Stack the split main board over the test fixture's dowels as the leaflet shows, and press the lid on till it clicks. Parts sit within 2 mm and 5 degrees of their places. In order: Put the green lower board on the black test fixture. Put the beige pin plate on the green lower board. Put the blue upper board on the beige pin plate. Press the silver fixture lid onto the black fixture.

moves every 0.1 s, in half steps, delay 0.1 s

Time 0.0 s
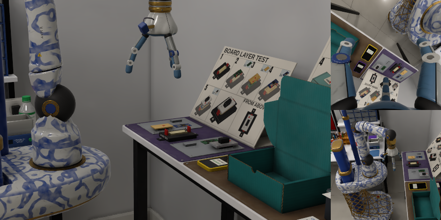C515 R496569608500600500445500583142t500418647i571541647m429541647e416512620

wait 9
R501500502
R506508511500506500500t500506500i495497500m505497500
R512518523500510500500t500512500i490494500m510494500
R522528536500516500500t500511500i490494500m510494500
R529534548500522500500t500509499i491495499m509495499
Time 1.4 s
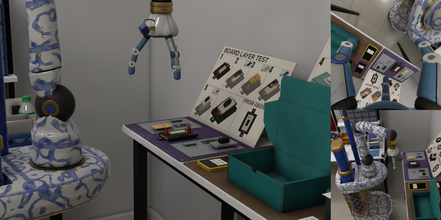C515 R498572611500600500449500586129t500427647i563536647m437536647e417512620

R536544562500528500500t500506500i491495500m509495500
R542552573500530500500t500505500i490495500m510495500
R544556576502530499500t500506500i490494500m510494500
R544556576502530499500t500507500i490494500m510494500
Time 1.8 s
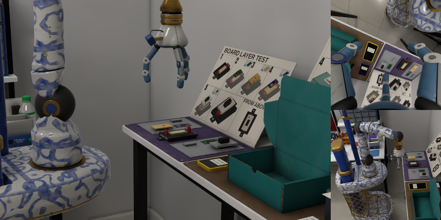C515 R507583627499600499470500595103t500437647i550529647m450529647e426512621

R542556577501532497500t500508500i490494500m510494500
R545556578501532497500t500508500i490494498m510494498
R544554576502532499500t500508500i490494494m510494494
R544556576502530499500t500508500i490494490m510494490
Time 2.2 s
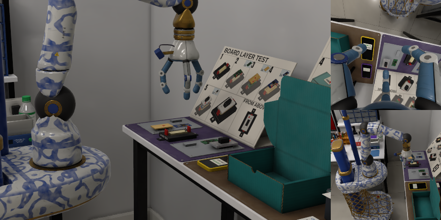C515 R515594641499600499490501599080t500446647i539522646m461522646e439514623

R544558576501530497500t500508500i495497494m505497494
R543560574501532497500t500511494i496498494m504498494
R542562573501532497500t500512490
R542564573502532499500t500510492i499500500m501500500
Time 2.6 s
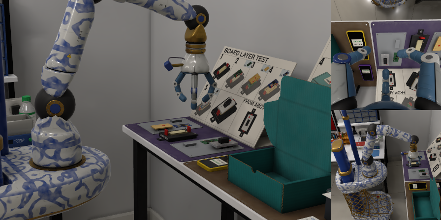C515 R525608659499600499516501599056t500461641i530517636m470517636e454519629

R541566571502530499500t500508499i492496496m508496496
R539566567501530497500t500498503i499500499m501500499
R534560559501532497500t500500498i501500499m499500499
R528550546501530497500t500500495
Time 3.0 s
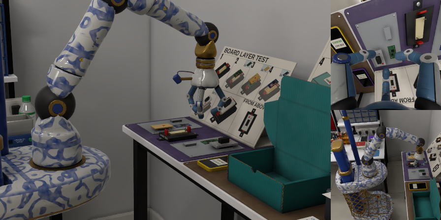C515 R532621673499600499538501593050t500465640i527516634m473516634e467527638

R520536532503526496500t500502495
R514526522502522499500
R509518516502518499500
R508512510502512499500
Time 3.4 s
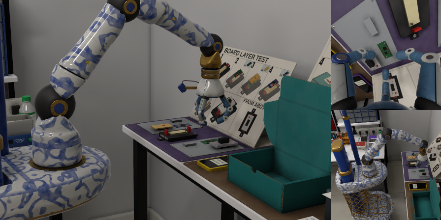C515 R535627678499600500551501586051t500467635i529516634m471516634e471531642

R503506505501506497500
R501502502
R500500500500500500500
hold
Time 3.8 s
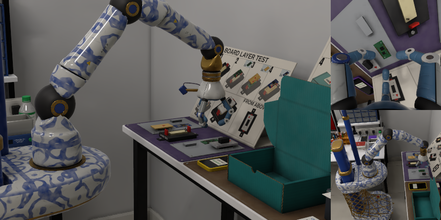C515 R536629679500600500555500584051t500467635i529516634m471516634e471531643

hold
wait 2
R500510500
R500524500
R500538500
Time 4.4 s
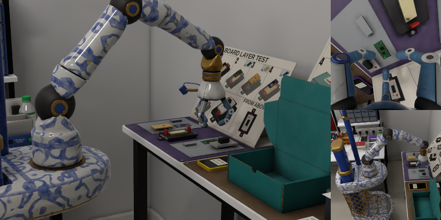C515 R536631679500600500555500584051t500467635i529516634m471516634e472532643

R499546498
R499542498500498500500
R500530500
R500520500
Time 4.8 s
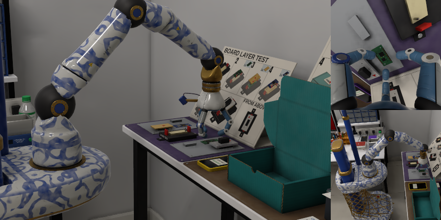C515 R536639679500600500554500584051t500467635i529516634m471516634e475535644

R500514500
R500510500
R500506500
R499504503
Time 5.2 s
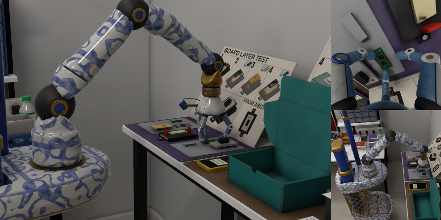C515 R536642679500600500554500584050t500467634i529516634m471516634e476536645

R497504506
R494504510500498500500
R494504510
R494504510500500500500t500499501m499501501
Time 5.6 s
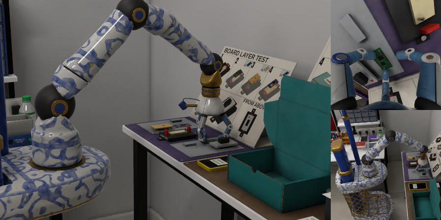C515 R535642680500600500554500584050t500467634i529516634m471516634e476536645

R495502507
R497500504m499502501
R500496500
R502494495
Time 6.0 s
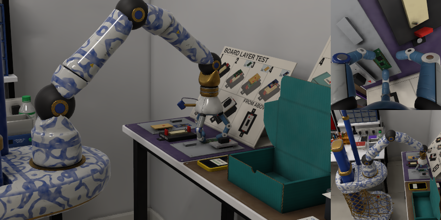C515 R535641681500600500554500584051t500466635i529516634m471517635e475535646

R505492488
R508496482m500499500
R512498480
R509502484
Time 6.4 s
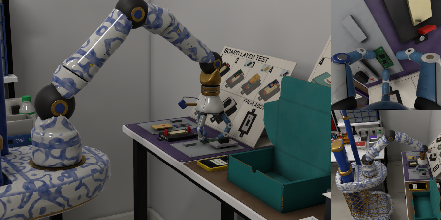C515 R536641678500600500554500584052t500466635i529516634m470517635e476535644

R506506490
R502510495
R501510497
hold
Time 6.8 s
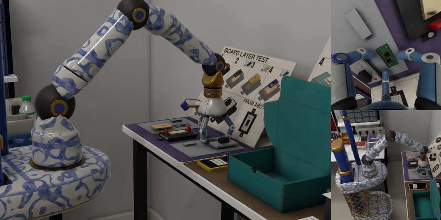C515 R537642677500600500554500584051t500466635i529516634m471517635e476536644

hold
hold
R500504500t500506498i496498498m505497498
Rt500510498m509495498
R500504500i496498499m504498499
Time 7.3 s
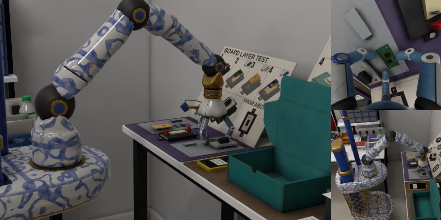C515 R537642677500600500554500584042t500472633i526515633m475514633e477536644

R500502500t500500499i495497500m504498500
Rt500499500m503499500
Rt500504499i499499499m502499499
Rt500506499i498499498m503499498
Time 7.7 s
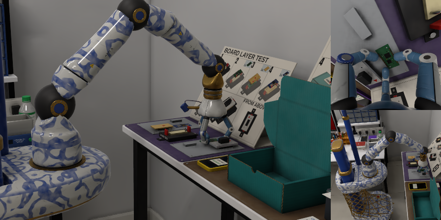C515 R537643677500600500554500584037t500474633i524514633m477512633e477536644

hold
R500500500
R500498500i497498499
R500496500
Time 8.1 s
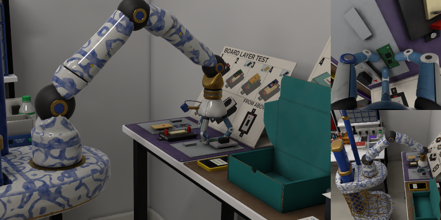C515 R537643677500600500554500584035t500477632i525515632m478512632e477536644

R500492500
R500486500
R500480500m501501500
R500474500
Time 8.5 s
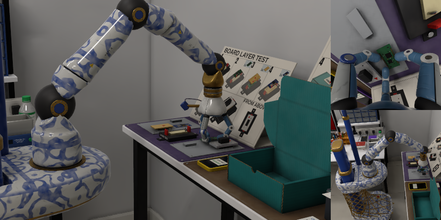C515 R537640677500600500554500584035t500478632i525515632m479512632e476535643

R500468500
R500468500
R500470500
R500478500
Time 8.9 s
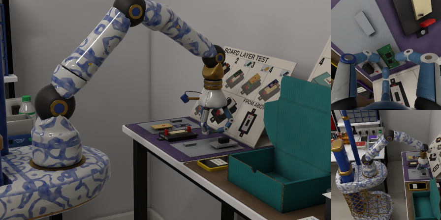C515 R537633677500600500554500584035t500478632i525515633m479512632e473533642

R500484500
hold
R499496498
hold
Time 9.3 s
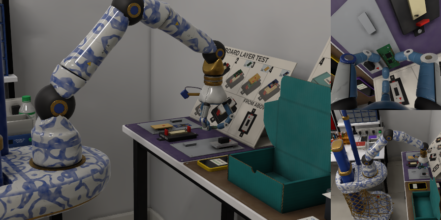C515 R537631677500600500554500584035t500478632i525515633m479512632e473532642

hold
R489500506
R479500512
R464500517502498499500
R454500520
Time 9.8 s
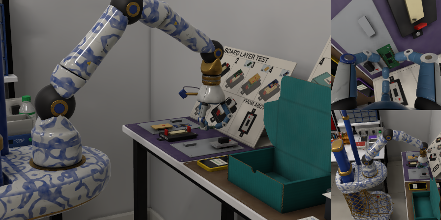C515 R533632679500600500553500585035t500478632i525515633m479512632e470530642

R440498528503498501500
R431500533
R433504532
R442506527
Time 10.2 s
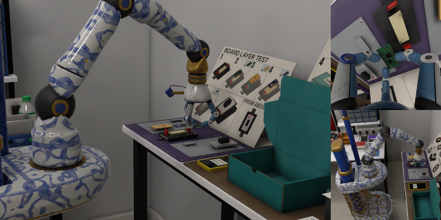C515 R521631684501600501553498585035t500478632i525515633m479512632e463526643

R457506521503498501500
R469508515
R481508508
R488506507501500502500
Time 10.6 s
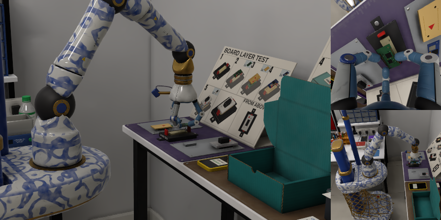C515 R512633688500600503552498585035t500478632i525515633m479512632e460524644

hold
hold
hold
hold
hold
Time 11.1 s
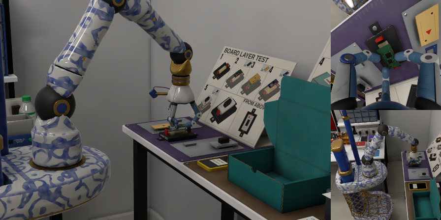C515 R512634689500600503552498585035t500478632i525515633m479512632e460525644

hold
hold
R499502498502498499500
R499502498501498497500
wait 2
R500502500
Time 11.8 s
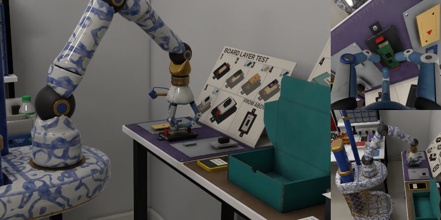C515 R512634689501600503551497586035t500478632i525515633m479512632e460524644

hold
R500504500500498500500
R499504498
R499506498
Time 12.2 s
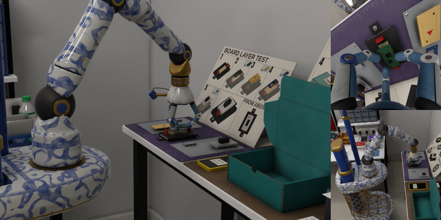C515 R512635689501600503550497586035t500478632i525515633m479512632e460524644

R500506500
R500506500
R500508500
R500508500
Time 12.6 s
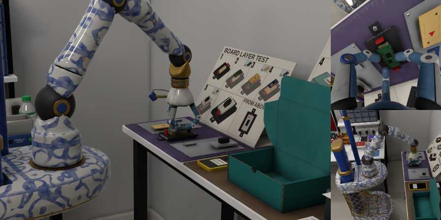C515 R511636689501600503550497586035t500478632i525515633m479512632e461525644

R500508500
R500508500
R500508500
hold
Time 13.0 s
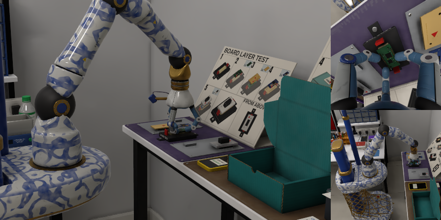C515 R511638689501600503550497586035t500478632i525515633m479512632e461526645

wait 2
Rt500501500i498499499
R500498500t500499500i499500500m500499500
R500496500i501500500m499501500
R500496500t500498500i502501500m498501500
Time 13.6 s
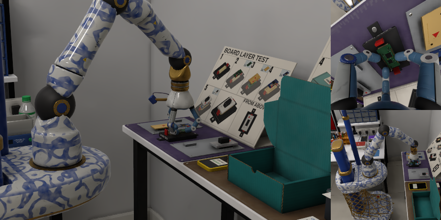C515 R511638689501600503550497586035t500478632i525515633m479512632e461525645

R500492500t500497500i503502501m497502500
R500488500t500491503i507504508m492504504
R500480500500492500500t500488507i508504512m488507510
R498474501500482500500t500488508i508504509
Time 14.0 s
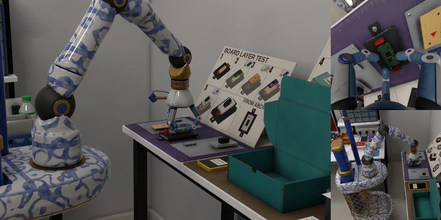C515 R511636689501600503550497587048t500471634i531519638m473515634e460525644

R492466511498470501500t500492506i503501503
R486462524498462501500t500494504i500500499
R473474542498454501500t500498502
R462486560498450501500t500500499
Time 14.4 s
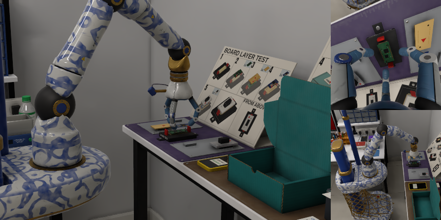C515 R508629694500600503524497597065t500460643i535520643m465520642e458523643

R457496567497448499500t500500499
R457502567497448499500
R464506559499448498500
R470508549500448500500
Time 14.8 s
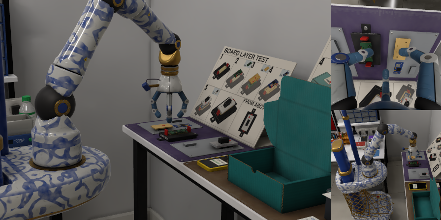C515 R499629707500600501485499599065t500460642i535520643m465520642e459525648

R478508535500454500500
R486508524500462500500
R491506516500472500500
R494504510500480500500
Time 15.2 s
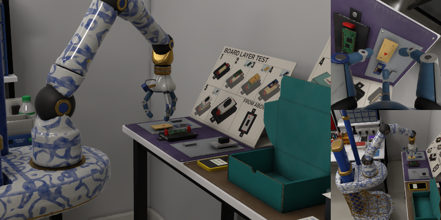C515 R496630712500600500460500592065t500460642i535520643m465520642e460527651

hold
R498500501500498500500
hold
hold
hold
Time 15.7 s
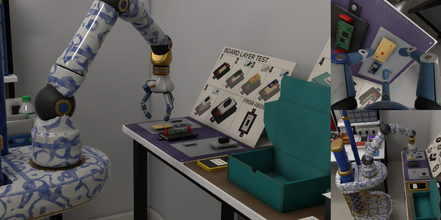C515 R495631713500600500454500589065t500460642i535520643m465520642e460528651

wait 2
R501514502
R500528504
R500534504
R501530502
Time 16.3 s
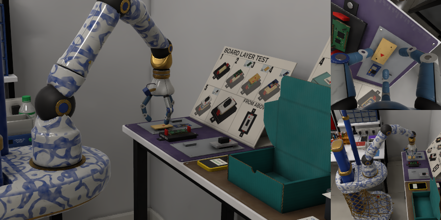C515 R495635714500600500454500589065t500460642i535520643m465520642e462529653

R501524502
R500518500
R498512501
R500508500
